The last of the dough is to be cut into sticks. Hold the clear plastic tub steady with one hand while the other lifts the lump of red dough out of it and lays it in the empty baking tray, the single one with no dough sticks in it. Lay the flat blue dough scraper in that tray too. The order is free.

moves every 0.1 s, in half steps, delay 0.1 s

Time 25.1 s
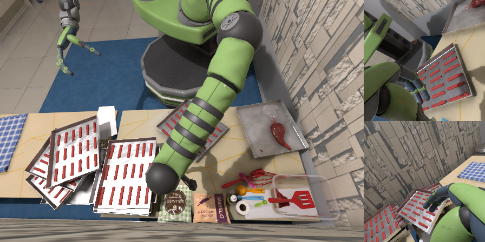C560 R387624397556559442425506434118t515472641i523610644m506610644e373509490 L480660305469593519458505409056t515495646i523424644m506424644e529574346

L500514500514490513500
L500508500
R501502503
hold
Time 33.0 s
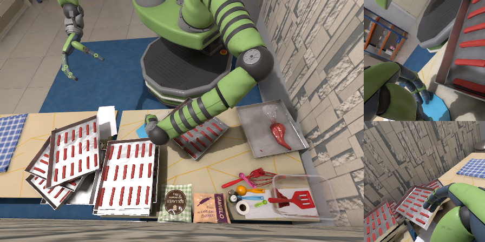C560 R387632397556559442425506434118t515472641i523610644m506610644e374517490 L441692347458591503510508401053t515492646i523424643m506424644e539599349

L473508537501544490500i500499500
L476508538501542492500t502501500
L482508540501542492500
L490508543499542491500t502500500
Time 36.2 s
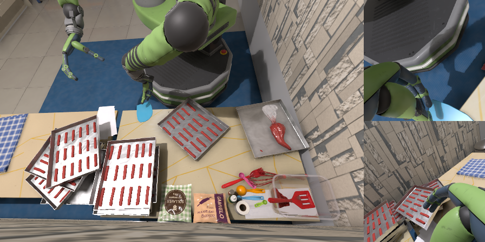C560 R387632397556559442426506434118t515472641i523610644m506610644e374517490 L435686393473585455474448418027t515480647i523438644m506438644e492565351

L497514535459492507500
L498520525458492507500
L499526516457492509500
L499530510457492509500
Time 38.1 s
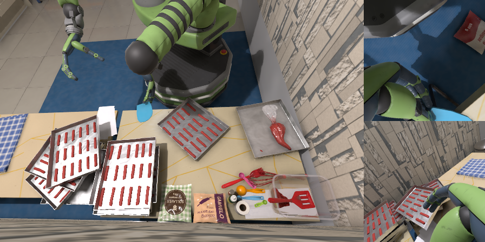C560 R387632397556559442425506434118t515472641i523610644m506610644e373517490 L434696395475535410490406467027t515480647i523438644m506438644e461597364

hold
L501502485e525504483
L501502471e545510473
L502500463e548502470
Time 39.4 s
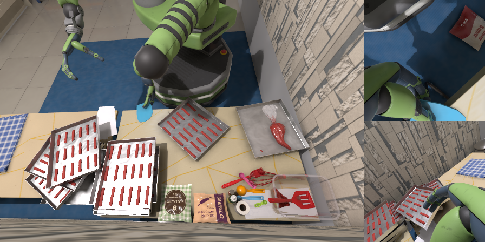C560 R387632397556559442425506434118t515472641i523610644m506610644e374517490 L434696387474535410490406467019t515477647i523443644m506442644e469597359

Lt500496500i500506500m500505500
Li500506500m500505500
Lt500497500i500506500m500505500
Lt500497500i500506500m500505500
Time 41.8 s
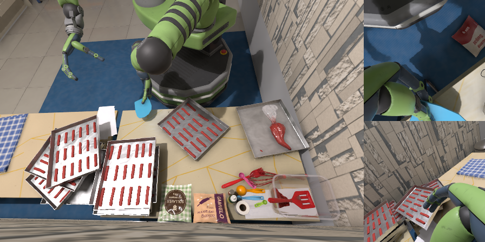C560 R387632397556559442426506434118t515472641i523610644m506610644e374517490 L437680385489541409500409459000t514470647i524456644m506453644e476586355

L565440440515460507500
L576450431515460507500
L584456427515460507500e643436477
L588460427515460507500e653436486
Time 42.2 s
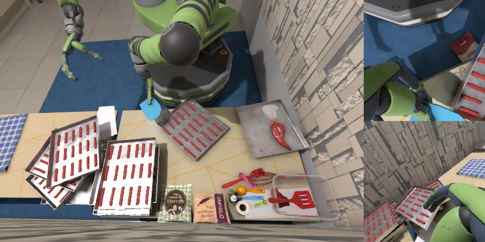C560 R387632397556559442426506434118t515472641i523610644m506610644e374517491 L451670373510550414515414452000t514470647i524456644m506453644e500573348

L593464430513460506500
L597468434513462506500
L603476440513464506500
L607482446513464506500e641436533
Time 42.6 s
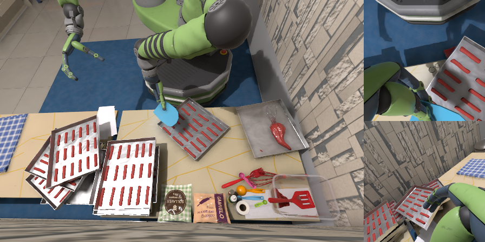C560 R387632397556559442426506434118t515472641i523610644m506610644e374517491 L470664361528558424531419450000t514470647i524456644m506453644e528561349

L614488452513466506500e635442544
L616492457511468506500e626442553
L619496462511468506500e612442561
L617498466511470506500t503484499e602442566
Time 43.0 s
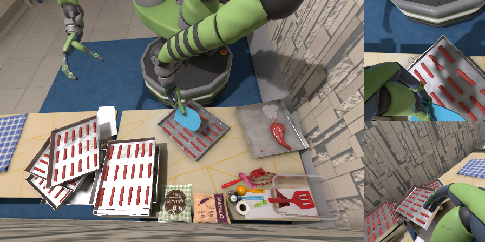C560 R387632397556559442426506434118t515472641i523610644m506610644e373517490 L492663353541565436545425452000t514470647i524456644m506453644e552550358

L620500471511470506500e590444571
L620502477511472506500e579446573
L621504486511472504500e572450573
L622504495509472503500e564454572
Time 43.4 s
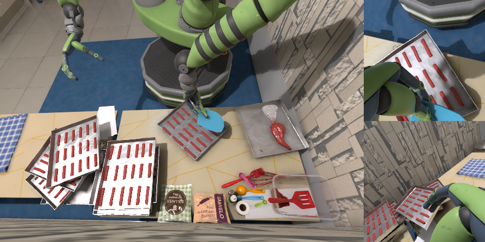C560 R387632397556559442426506434118t515472641i523610644m506610644e373517490 L515663349549571450557430456000t515470647i524456644m506453644e568541371

L623508504509474503500
L623510512509476505500
L621512522509476505500e544464570
L619514530508478503500e541470567
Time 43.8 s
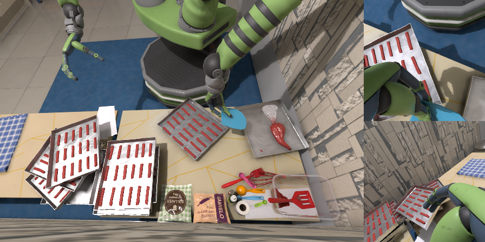C560 R387632397556559442426506434118t515472641i523610644m506610644e373517490 L539665351554576463565435462000t515470647i524456644m506453644e578534385

L616514533508478503500e534474562
L608514530508480503500e529478556
L588512526506484502500
L565510520504488501500
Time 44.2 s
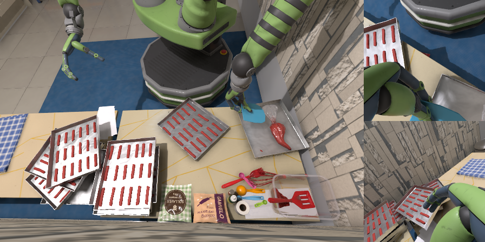C560 R387632397556559442426506434118t515472641i523610644m506610644e373517490 L559668357557578474571438468000t515470647i524456644m506453644e585531395

L537506510
L515502505
hold
hold
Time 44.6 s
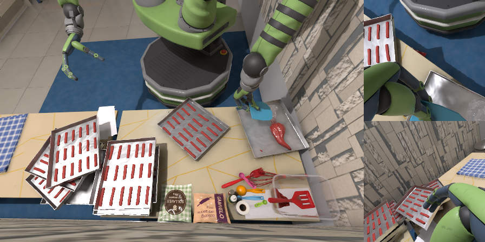C560 R387632397556559442426506434118t515472641i523610644m506610644e373517490 L564668359557578476572438469000t515470647i524456644m506453644e586530397

hold
hold
hold
L497500501
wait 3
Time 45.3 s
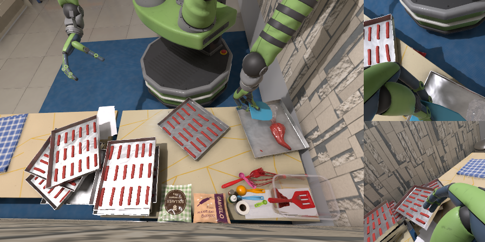C560 R387632397556559442425506434118t515472641i523610644m506610644e373517490 L564668359557578476572438469000t515470647i524456644m506453644e585530397

L501518503
L504536501
L506552502
L508554501500498500500e525552488
L508552501
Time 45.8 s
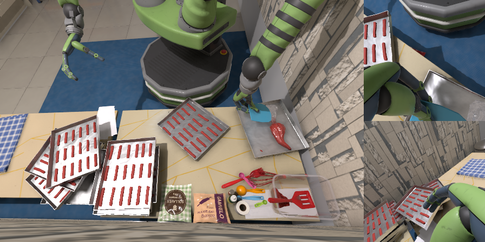C560 R387632397556559442425506434118t515472641i523610644m506610644e373517490 L564675359557578476572438469000t515470647i524456644m506453644e589538394

L506546502
L504530501
hold
hold
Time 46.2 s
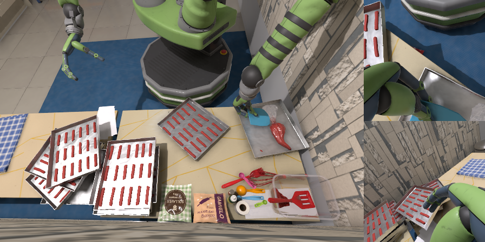C560 R387632397556559442425506434118t515472641i523610644m506610644e373517490 L566682359557579477572438470000t515470647i524456644m506453644e592544392

hold
Lt502488499i497508496m500504498
Lt501496500i499503499m500501500
Lt500501500i500499500m500499500
Lt500501500i500499500m500499500
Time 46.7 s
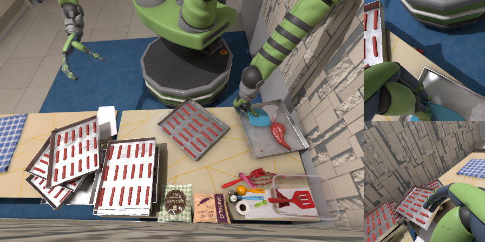C560 R387632397556559442425506434118t515472641i523610644m506610644e373517490 L566682359557579477572438470002t515471647i524455644m506452644e592544392

Lt500502500i500498499m500498499
Lt500502500i500498499m500498499
Lt500506501i500493500m500493500
Lt500511500i500484500m500488500
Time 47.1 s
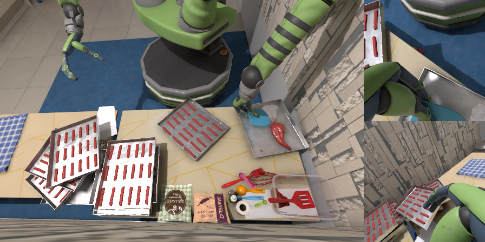C560 R387632397556559442425506434118t515472641i523610644m506610644e373517490 L566682359557579477572438470007t515473647i524452644m506450643e592544392

Li499487500
Lt500504499m500494500
Lt500499500
hold
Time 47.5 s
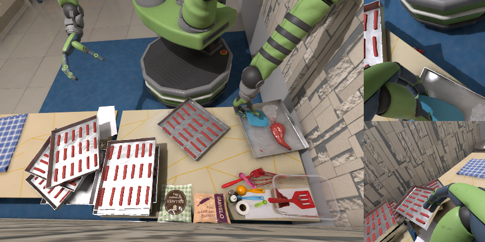C560 R387632397556559442425506434118t515472641i523610644m506610644e373517490 L566682359557579477572438470029t515482647i523438644m506439643e592544392

hold
L485494499t500503500i500496500m500496500
L469488498
L457480496
L454476497
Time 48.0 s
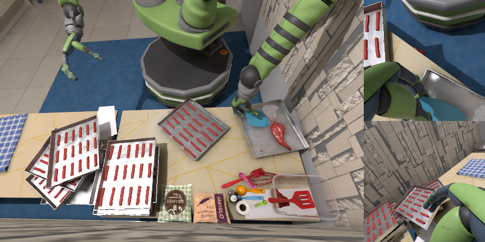C560 R387632397556559442425506434118t515472641i523610644m506610644e373517490 L562681358557579477572438470033t515483647i523434644m506435644e590543391

L457466496
L461454497e475458500
L472434497e471436518
L481420500e466420531
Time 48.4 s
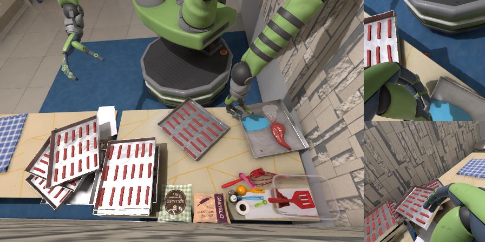C560 R387632397556559442426506434118t515472641i523610644m506610644e373517490 L554673357557579477572438470034t515484647i523434644m506435644e585536390

L487426500
L491444501
L496470501
hold
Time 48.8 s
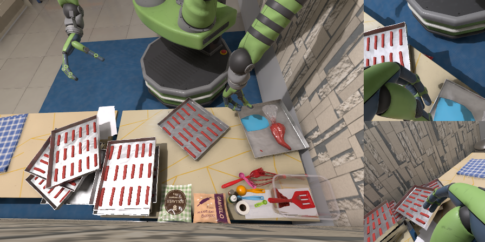C560 R387632397556559442425506434118t515472641i523610644m506610644e373517490 L552661357557579477572438470034t515484647i523434644m506435644e580525395

hold
hold
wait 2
L503502499498502499500
L509502492499506497500
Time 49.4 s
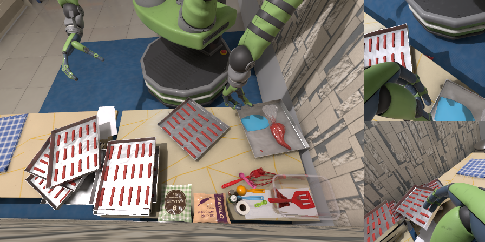C560 R387632397556559442425506434118t515472641i523610644m506610644e373517490 L552660357557578476572438470034t515484647i523434644m506435644e580525395

L516504484498514495500
L522504478494520492500
L529506472492526491500
L536504464492532487500
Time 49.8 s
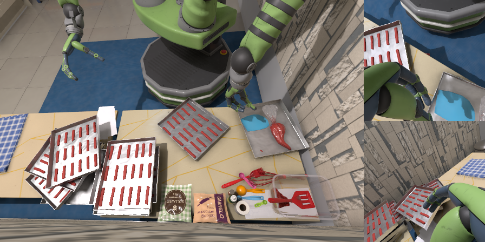C560 R387632397556559442425506434118t515472641i523610644m506610644e373517490 L556660352557575468566434463034t515484647i523434644m506435644e580525394

L541504455491538484500
L545504448492544480500
L549502443491550478500
L551500437492554474500
